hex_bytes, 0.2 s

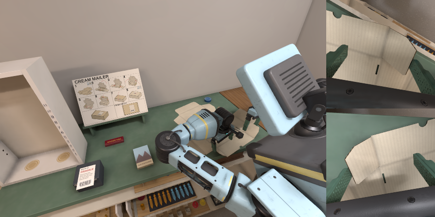R 475 680 714, -16 98 -10, -84 -18 -51, 110. L 269 680 590, 14 99 9, -85 17 -50, 110. Base. Camera 753, -5 58 81, 100 8 0

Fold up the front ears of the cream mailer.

80B8CF75E6AE7FB7FD2097F77437599677E37FF209800800800
